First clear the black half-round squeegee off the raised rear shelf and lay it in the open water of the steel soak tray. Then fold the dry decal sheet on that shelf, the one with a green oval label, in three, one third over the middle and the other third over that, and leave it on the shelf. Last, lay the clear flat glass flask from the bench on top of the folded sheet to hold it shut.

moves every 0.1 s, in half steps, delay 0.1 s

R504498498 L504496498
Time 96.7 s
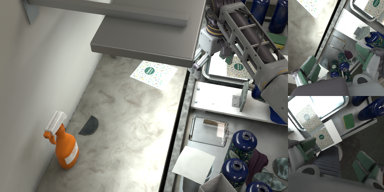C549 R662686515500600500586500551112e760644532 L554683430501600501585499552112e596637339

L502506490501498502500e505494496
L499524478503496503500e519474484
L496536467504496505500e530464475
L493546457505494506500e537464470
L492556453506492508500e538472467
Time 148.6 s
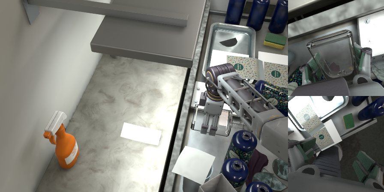C549 R662686515500600500586500551112e760643533 L560737419500600500523500597091e599653328

L483410486
L456426472
L436450457
L421470448
L416482446
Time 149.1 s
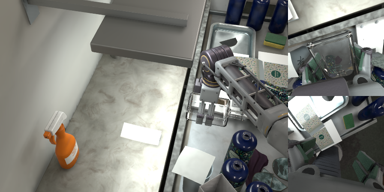C549 R662686515500600500586500551112e760644533 L551717413500600500523500597091e602650325

L415488445498502501500
L418490446
L421490448
L426490450
L442490461
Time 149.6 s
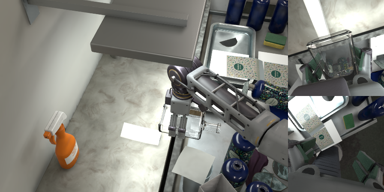C549 R662686515500600500586500551112e760644533 L528714399501600500524500597091e600651327

L461492474
L483494488
L498494496501500502500
hold
hold
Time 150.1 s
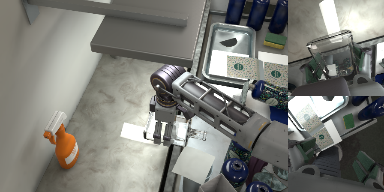C549 R662686515500600500586500551112e760644533 L519714393500600500524500597091e598652329

L481496502
L454496506
L433496511
L423498514
L432510514
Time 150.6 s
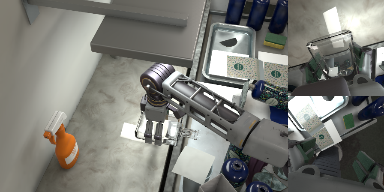C549 R662686515500600500586500551112e760644533 L512714393501600500524500597091e593657336

L449522515
L474534516
L496540515
L506538513
L507530510
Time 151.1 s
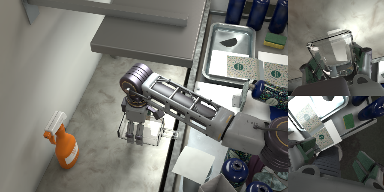C549 R662686515500600500586500551112e760644533 L498722398500600500524500597091e587665348

L507524510
L506518508
L504508505
hold
hold
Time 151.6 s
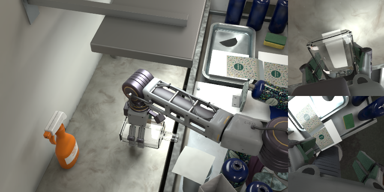C549 R662686515500600500586500551112e760644533 L499730401500600500524500597091e586666349

hold
L504494500
hold
L504498498
L504502498
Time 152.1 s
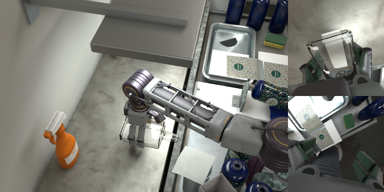C549 R662686515500600500586500551112e760644533 L499730401500600500524500597091e586666349

L504504498
L503504501
L503504501
L504504500
L504494498
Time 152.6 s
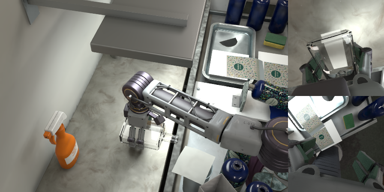C549 R662686515500600500586500551112e760644533 L499732401500600500524500597091e586667349

hold
hold
hold
hold
hold
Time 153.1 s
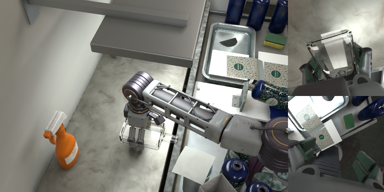C549 R662686515500600500586500551112e760644533 L499732401500600500524500597091e586667349

L504494500500500500520
L504496500
hold
hold
hold
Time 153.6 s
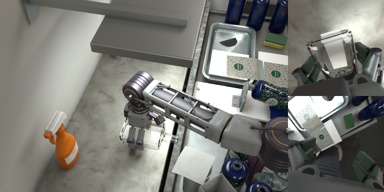C549 R662686515500600500586500551112e760644533 L499732401500600500524500597111e586667349

hold
hold
L507470497
L514446496
L521428493
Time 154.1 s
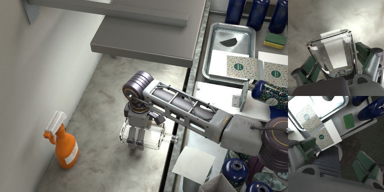C549 R662686515500600500586500551112e760644533 L499730401500600500524500597111e586667349

L531428490
L551438487
L576454483
L593468477500500500500
L603476475
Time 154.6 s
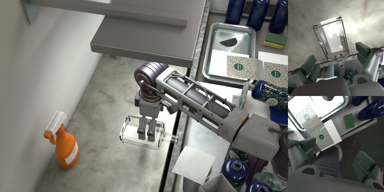C549 R662686515500600500586500551112e760644533 L510714398499600500524500597111e592658337

L605478474
L605478474e555460444
L599480476
L593482477
L573486482
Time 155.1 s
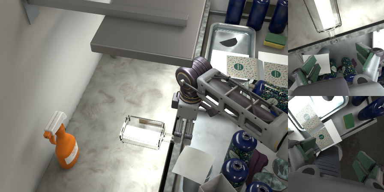C549 R662686515500600500586500551112e760644533 L536709392499600500524500597111e608644319

L551490487
L526494495
L510496498
hold
hold
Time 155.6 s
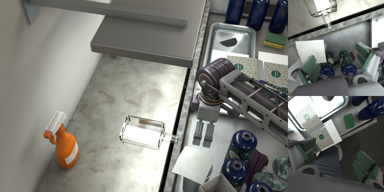C549 R662686515500600500586500551112e760644533 L547707389499600500524500597111e616640314

hold
hold
hold
hold
hold
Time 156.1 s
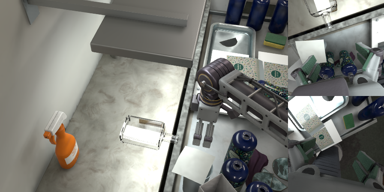C549 R662686515500600500586500551112e760644533 L547707389500600500524500597111e616640314

hold
hold
hold
hold
hold
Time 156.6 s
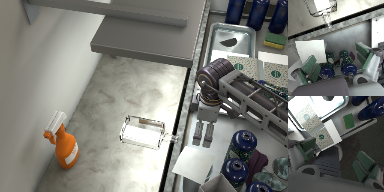C549 R662686515500600500586500551112e760644533 L547707389500600500524500597111e616640314

hold
hold
hold
hold
hold
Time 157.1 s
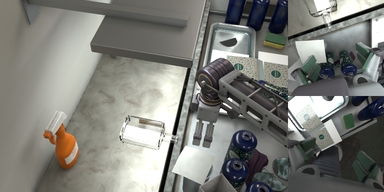C549 R662686515500600500586500551112e760644533 L547707389500600500524500597111e616640314

done
